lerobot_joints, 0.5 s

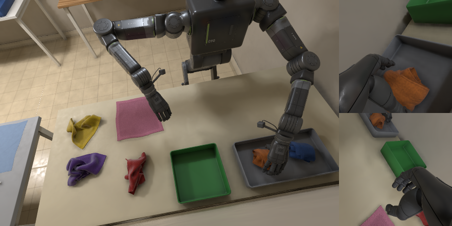R joints 52 97 -64 127 85 -40 1, 347 -348 162, 0 0 -100, 86 51 0, 41, tips 15 19 125, 21 75 126, 4 75 125, -13 76 121, -28 77 109. L joints 67 22 -75 60 60 -47 14, 641 100 46, 0 0 -100, -89 45 0, 96, tips 15 17 121, 21 -106 124, 4 -111 123, -13 -111 119, -28 -109 99. Torso joints 325. Base. Camera 787 -311 910, -50 -1 -87, 15 98 -10
{"right_j1.pos": 52.3, "right_j2.pos": 97.3, "right_j3.pos": -64.1, "right_j4.pos": 127.3, "right_j5.pos": 85.2, "right_j6.pos": -40.2, "right_j7.pos": 1.2, "right_grip.pos": 43, "right_thumb_x.pos": 14.8, "right_thumb_y.pos": 19.0, "right_thumb_z.pos": 124.6, "right_index_x.pos": 20.9, "right_index_y.pos": 75.0, "right_index_z.pos": 125.5, "right_middle_x.pos": 4.1, "right_middle_y.pos": 75.2, "right_middle_z.pos": 125.3, "right_ring_x.pos": -12.8, "right_ring_y.pos": 75.9, "right_ring_z.pos": 121.5, "right_little_x.pos": -27.7, "right_little_y.pos": 77.2, "right_little_z.pos": 109.2, "left_j1.pos": 67.2, "left_j2.pos": 21.7, "left_j3.pos": -75.5, "left_j4.pos": 60.2, "left_j5.pos": 59.6, "left_j6.pos": -47.1, "left_j7.pos": 13.8, "left_grip.pos": 100, "left_thumb_x.pos": 15.3, "left_thumb_y.pos": 16.6, "left_thumb_z.pos": 120.6, "left_index_x.pos": 20.6, "left_index_y.pos": -106.0, "left_index_z.pos": 124.0, "left_middle_x.pos": 4.0, "left_middle_y.pos": -111.0, "left_middle_z.pos": 123.1, "left_ring_x.pos": -12.9, "left_ring_y.pos": -110.6, "left_ring_z.pos": 119.4, "left_little_x.pos": -28.4, "left_little_y.pos": -108.6, "left_little_z.pos": 99.1, "t1.pos": 324.9, "forward.pos": 0.0, "left.pos": 0.0, "turn_left.pos": 0.0}

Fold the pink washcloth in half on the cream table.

{"right_j1.pos": 52.3, "right_j2.pos": 97.3, "right_j3.pos": -64.2, "right_j4.pos": 127.3, "right_j5.pos": 85.0, "right_j6.pos": -40.1, "right_j7.pos": 1.2, "right_grip.pos": 43, "right_thumb_x.pos": 14.9, "right_thumb_y.pos": 18.8, "right_thumb_z.pos": 124.6, "right_index_x.pos": 20.9, "right_index_y.pos": 75.2, "right_index_z.pos": 125.5, "right_middle_x.pos": 4.1, "right_middle_y.pos": 75.2, "right_middle_z.pos": 125.3, "right_ring_x.pos": -12.7, "right_ring_y.pos": 75.6, "right_ring_z.pos": 121.4, "right_little_x.pos": -27.6, "right_little_y.pos": 77.4, "right_little_z.pos": 109.1, "left_j1.pos": 71.1, "left_j2.pos": 25.0, "left_j3.pos": -75.7, "left_j4.pos": 69.1, "left_j5.pos": 59.2, "left_j6.pos": -53.1, "left_j7.pos": 19.7, "left_grip.pos": 100, "left_thumb_x.pos": 15.3, "left_thumb_y.pos": 16.9, "left_thumb_z.pos": 120.5, "left_index_x.pos": 20.8, "left_index_y.pos": -109.7, "left_index_z.pos": 121.8, "left_middle_x.pos": 3.9, "left_middle_y.pos": -111.1, "left_middle_z.pos": 122.7, "left_ring_x.pos": -12.8, "left_ring_y.pos": -110.7, "left_ring_z.pos": 119.4, "left_little_x.pos": -28.3, "left_little_y.pos": -108.6, "left_little_z.pos": 99.2, "t1.pos": 325.5, "forward.pos": -0.2, "left.pos": 0.0, "turn_left.pos": 0.0}
